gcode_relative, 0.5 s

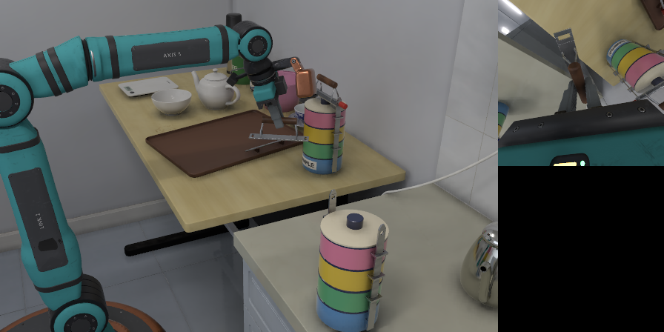R 610 101 220, 34 6 -94, 33 93 18, 17. Base. Camera 286 -1158 753, 17 87 -45, 98 -20 -1

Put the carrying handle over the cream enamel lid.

G91 G1 X-4.4 Y-112.9 Z39.6 A-0.1 B0.2 C-12.5 S0.0
